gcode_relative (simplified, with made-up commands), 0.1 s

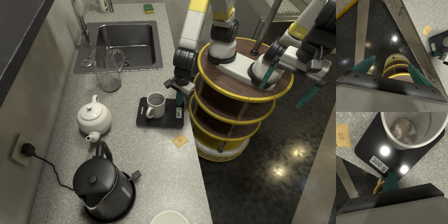R 539 -104 30, 0 0 -100, 0 -100 0, 0. L 489 241 303, 0 0 -100, 0 -100 0, 110. Camera 1047 211 757, -47 -36 -81, -63 78 3

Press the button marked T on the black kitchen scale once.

G4 P0
